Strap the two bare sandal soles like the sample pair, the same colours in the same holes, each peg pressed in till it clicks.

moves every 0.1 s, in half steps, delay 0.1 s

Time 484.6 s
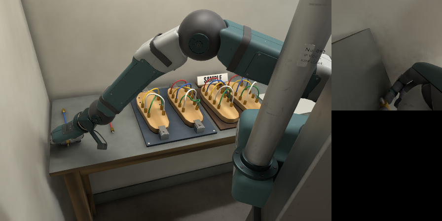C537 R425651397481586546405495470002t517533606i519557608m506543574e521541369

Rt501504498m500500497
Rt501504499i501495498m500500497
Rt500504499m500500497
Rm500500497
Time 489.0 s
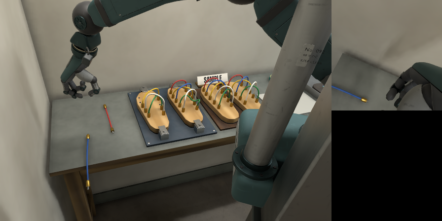C537 R448604398535594504407534511011t518528607i517566607m506543574e536513370

R498482499
R498484499
hold
hold
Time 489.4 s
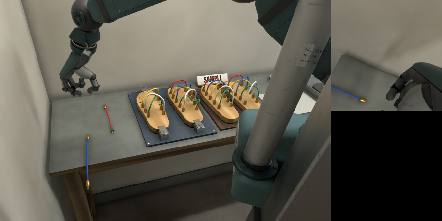C537 R448601398534594504407534511011t518528607i517566607m506543574e536512370

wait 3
R501500498
hold
hold
R500500500
hold
R501504496t499497499i499503500
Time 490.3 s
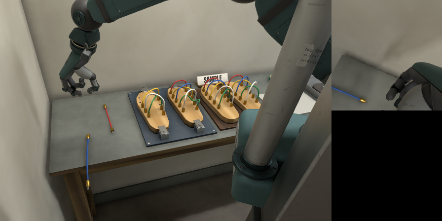C537 R448601398534594504407534511011t518528607i517566607m506543574e536512370

R508520479505490508500
R516542459511478517500t500497500i500502500
R523552445514472520500
R525556441516472521500
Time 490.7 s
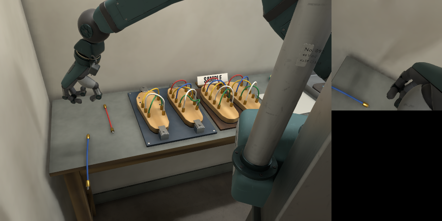C537 R449607393527596511404527504015t517526606i517568608m506543574e538509368

R524556443515472523500
R522556442515472523500
R522556442516474521500
R522558444516474521500
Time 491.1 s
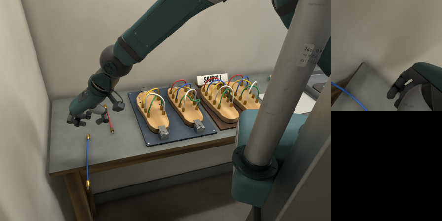C537 R453619382508596526402512486016t517525606i517568608m506543574e541505362

R523558445516474521500
R523558445517474522500
R521558446516476521500
R518560453514480518500
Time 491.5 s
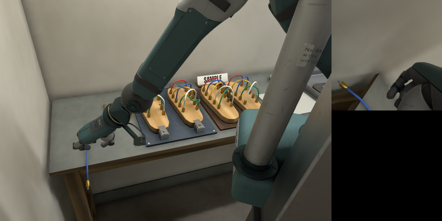C537 R457630371488592536405500468016t517525606i517568608m506543574e539506358

R512556468508486512500
R506550483504494506500
R500532494501498503500
hold
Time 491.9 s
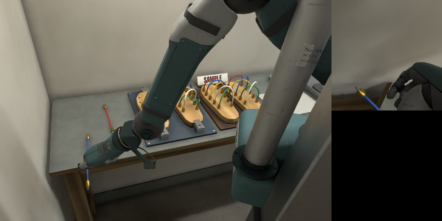C537 R459642366478589540408495460016t517525606i517568608m506543574e532513356

hold
hold
R500516504504498501500i500501500
R501530509507496503500
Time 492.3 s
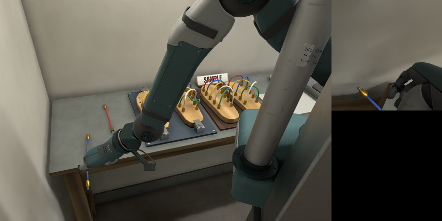C537 R459642366477589540409495460016t517525606i517568608m506543574e531515356

R500538511507496503500
R500534506505498504500
R501528503503498503500
R499522502
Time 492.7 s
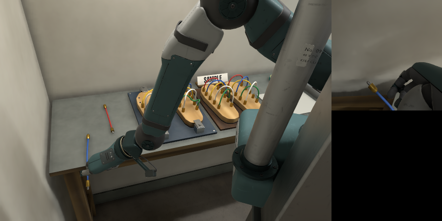C537 R459650368474586543410494457016t517525606i517569608m506543574e528520357

R500514500
R500504500
hold
hold
R500502500
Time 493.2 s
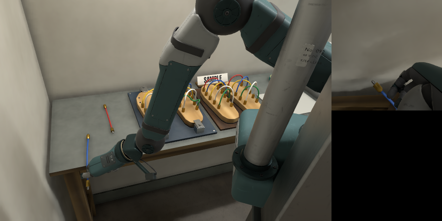C537 R459652368474586544410494457016t517525606i517569608m506543574e526523357

R500504500
hold
hold
hold
R500504500
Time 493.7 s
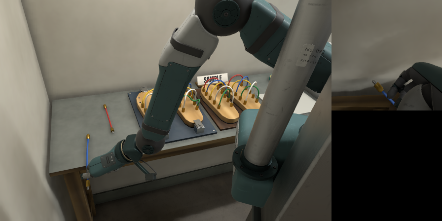C537 R458652368474586544410494457016t517525606i517569608m506543574e526523357

hold
R500504500
hold
hold
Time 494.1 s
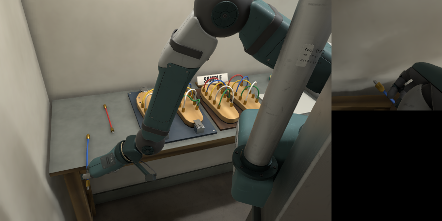C537 R458653368474586544410495457016t517525606i517569608m506543574e525524357

hold
R503502499
R503504499
hold
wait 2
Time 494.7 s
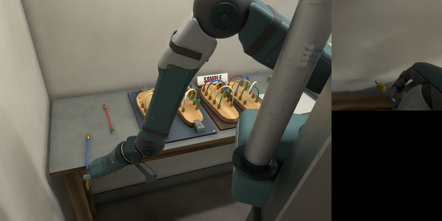C537 R459654368474586544410494457016t517525606i517569608m506543574e525525357

R500502500
R500504500
hold
hold
R500500500
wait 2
R500502500
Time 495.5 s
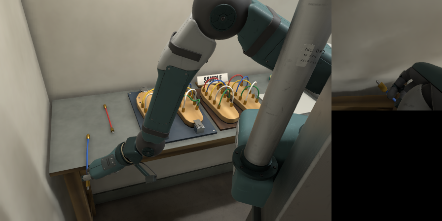C537 R459654368474586544410494457016t517525606i517569608m506543574e525525357

R500504500
hold
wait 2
Rt500505500i500495500
hold
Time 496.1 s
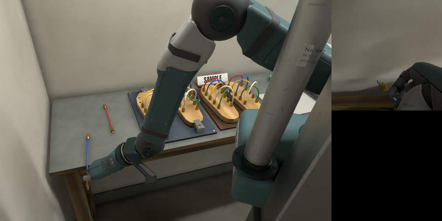C537 R458655368474586544410494457016t517525606i517569608m506543574e525526357

Ri500495500
Ri501495500
Rt500501500i501495500
Rt500497500i501495500
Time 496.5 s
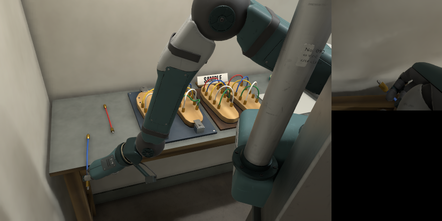C537 R458655368474586544410494457009t517530606i518564608m506543574e525526357

Rt500496500i501495500
Ri500495500
Ri500495500
Ri500495500
